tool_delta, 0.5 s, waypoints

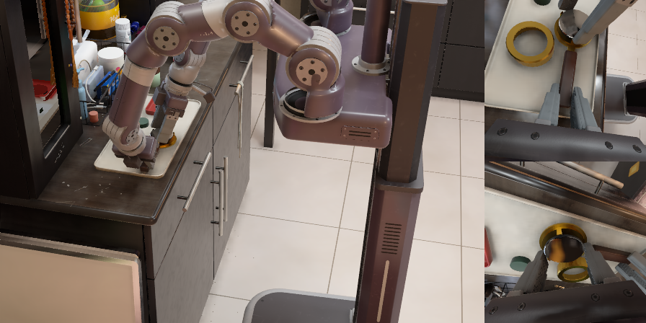R -193 1129 1737, -35 93 -11, 29 0 -96, 58. L -218 1137 1612, 14 81 57, 97 -1 -23, 21. Base. Camera 1164, 1 58 82, 100 -2 0

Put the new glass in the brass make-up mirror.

R500500501500500500515 L500500500500500500479 B500500500
